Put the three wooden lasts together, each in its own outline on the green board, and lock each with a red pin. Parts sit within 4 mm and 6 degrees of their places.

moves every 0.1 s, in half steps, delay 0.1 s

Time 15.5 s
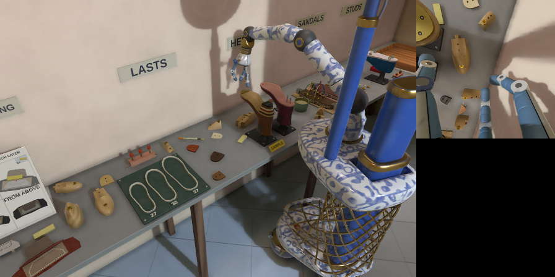C537 R538674620478597491458499591072t500401638i514508647m485508646e606604564

R506578503496466505500
R506576494495466507500
R505574488495466507500
R507572484495468507500
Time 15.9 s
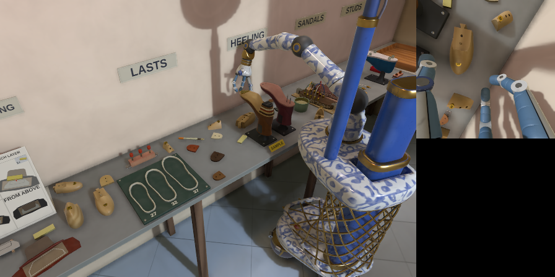C537 R540691620477596482436500577072t500401638i514508647m485508646e606613571

R508570486496472509500
R513566490498476508500
R515560494497480506500
R515552494499484505500
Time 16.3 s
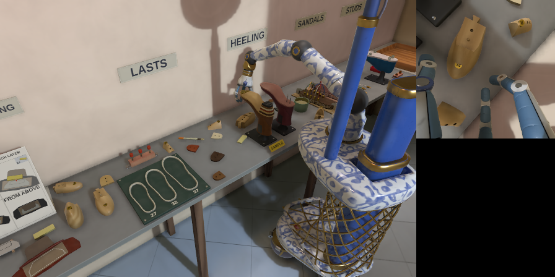C537 R542706617476594475422497562072t500401638i514508647m485508646e607619576

R514546492498488504500
R511536491499492503500
R509532492499494503500
R508524493
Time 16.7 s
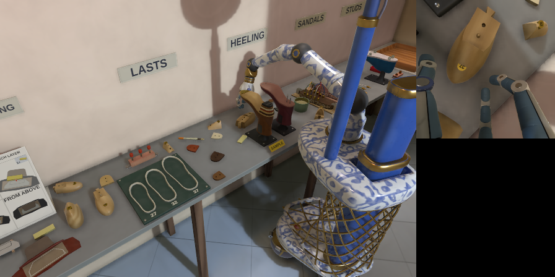C537 R544717615476593471417496555072t500401638i514508647m485508646e609624579

R505516497
R503508498
hold
hold
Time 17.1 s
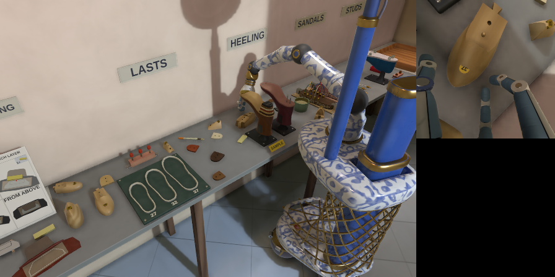C537 R545719615476593471417495555072t500401638i514508647m485508646e609625580

R497506495
R494516490
R491522484
R490522478
R488520475
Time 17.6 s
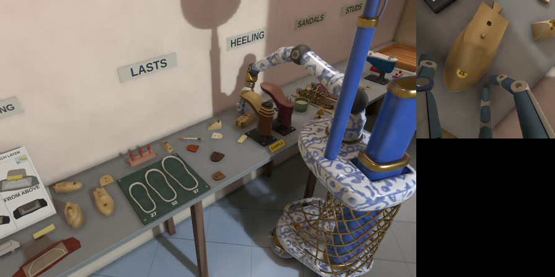C537 R544723613476593471417495555072t500401638i514508647m485508646e608626579

R485516474
R486512476
R487506477501500497500
R488504479m498501502
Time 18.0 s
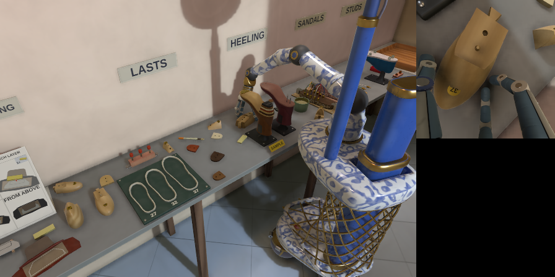C537 R541726608476593471417495555071t500401638i514508647m486508645e607625578

R489504481m496503503
R491504484
R493504488m494504504
Rm492505504
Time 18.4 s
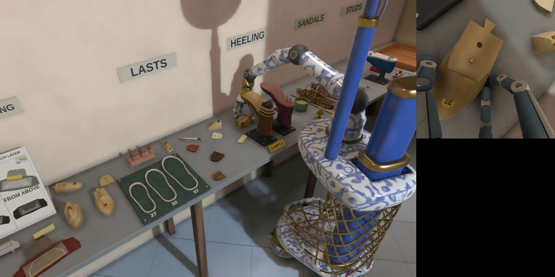C537 R539726604477593472417496555070t500401638i514508647m487507645e605624577

Rm491506504
R499506498m490506505
Rm488506505
Rt500519508i497499500m501499501
Rt500522508i495497500m503498501
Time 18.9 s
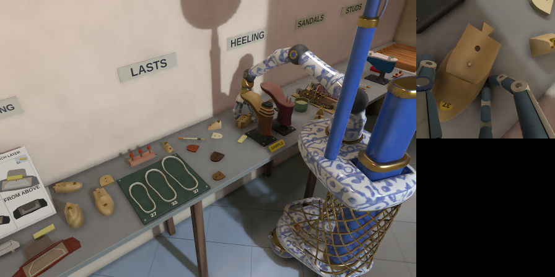C537 R538726603477593472417496555071t500401638i514508647m487508646e604624576

hold
Ri495497500m502497501
Ri500499499m502496501
Rm502495501
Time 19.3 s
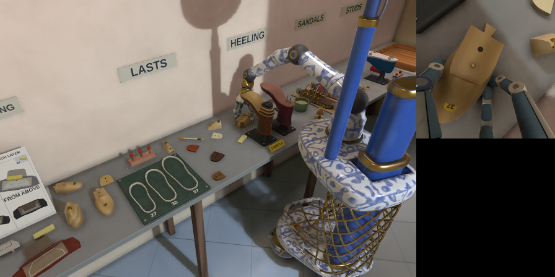C537 R538726603477593471417496555058t500416644i511508648m491509646e604624576

Rm503495500
Rm503494500
Rt500513504i498498499m500495499
Rt500529504i486491492m510488492
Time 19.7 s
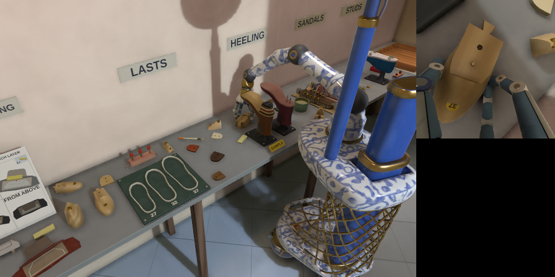C537 R538726603477593471417496555057t500416644i512508647m494509647e604624576

Rt500540503i475485482m520482482
R500502500t500546501i470480474m527476473
R499502503501500502500
R499502503i474477476m524473475
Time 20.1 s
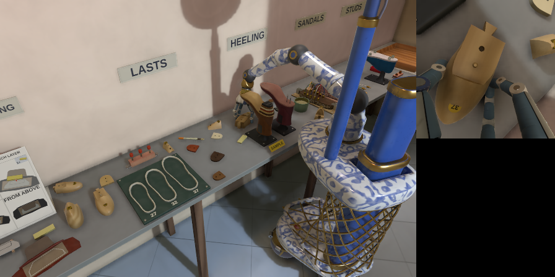C537 R538726603477593471416496555053t500422644i508511646m497512646e604624576

Rm523473475
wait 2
R499496503
R499490505
R494486513
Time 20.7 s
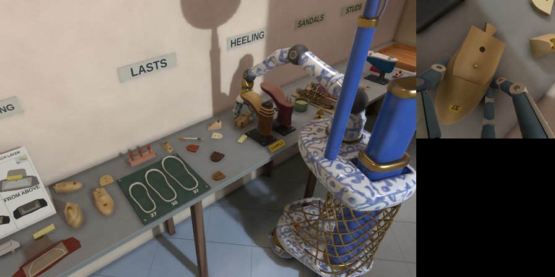C537 R538726603477593471416496555053t500422643i508511646m497512646e604624576

R489488518
R486492520
R486494520
R493494511i475476477
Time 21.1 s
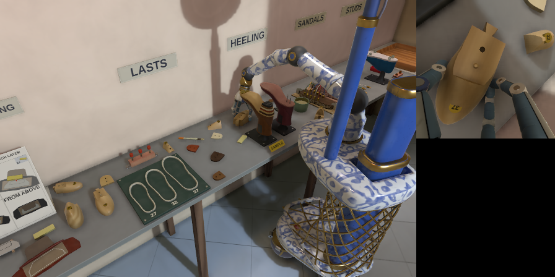C537 R536724607476593471417496555053t500422643i508511646m497512646e603627577

hold
R500498500
hold
R498498501
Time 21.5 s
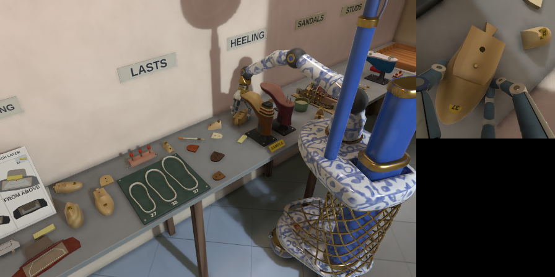C537 R535724608476593471417496555053t500422643i508511646m497512646e603629577

R491496505
R480492509m522472476
R469484506
R463476500
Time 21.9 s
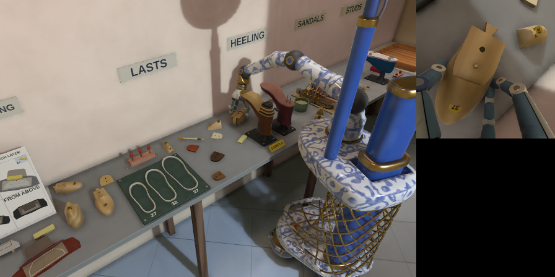C537 R532723610476593471416496555053t500422643i508511646m497512646e601631577

R458464487
R455456475
R455452459
R455456445i476475478
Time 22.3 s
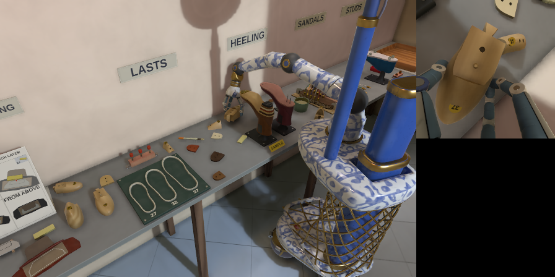C537 R522715606476593472417496555053t500422643i508511646m497512646e596633573

R455466431500496500500
R460476424500490500500
R470484425499478498500
R478488430501468497500
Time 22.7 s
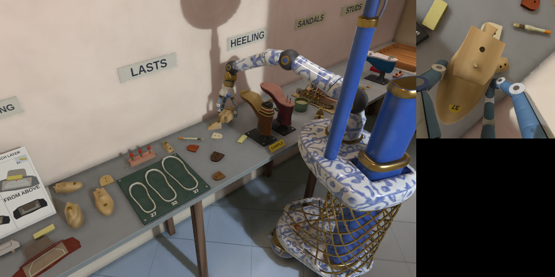C537 R513708591478593471414496550053t500422643i508511646m497512646e592626567

R486492436502462499500
R493494440502462499500
R497496444499462498500t500542502i477475478m521471476
R497498444497464499500
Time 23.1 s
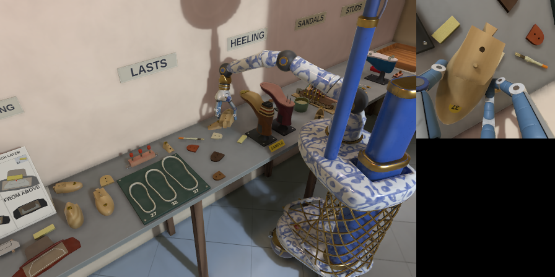C537 R510707577488594467403496524053t500422643i508511646m497512646e587625561

R500500444497464499500
R504498442497464499500
R505500444497468499500
R506500446497472499500
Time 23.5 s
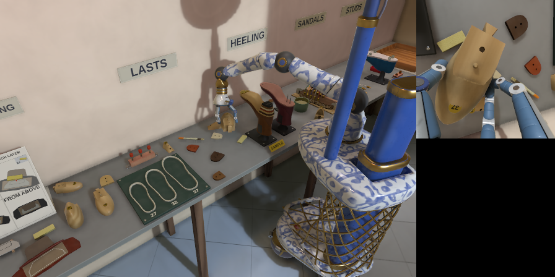C537 R511707564497593464400496497052t500422643i508510646m497511646e584625557

R504498456497480499500
R505498465497486499500
R502498480
Rt500541502i478475479m520471477
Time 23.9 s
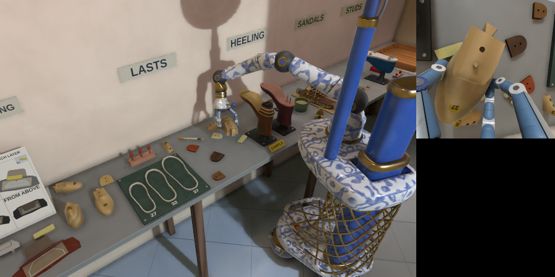C537 R512708555502593462401496483052t500422643i508510646m497511646e583623554

hold
hold
B498502500
B491506500
B483511500
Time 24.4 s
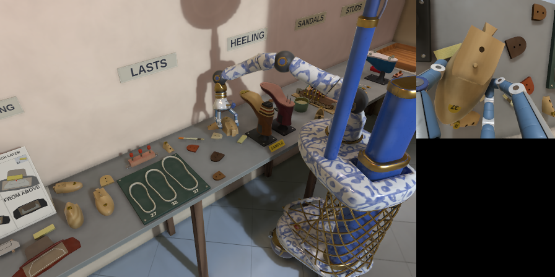C537 R511708555502593462401496483052t500421643i507510646m497511646e583623554

B476516500
Ri479475479 B473518500
B474517500
B480514501
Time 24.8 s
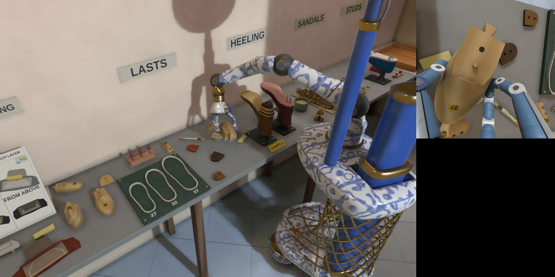C537 R508708544502593462401496483052t500421643i507510646m497511646e579623543

B488508500
Ri480475480m519472478 B496503500
B499503500
B498507500
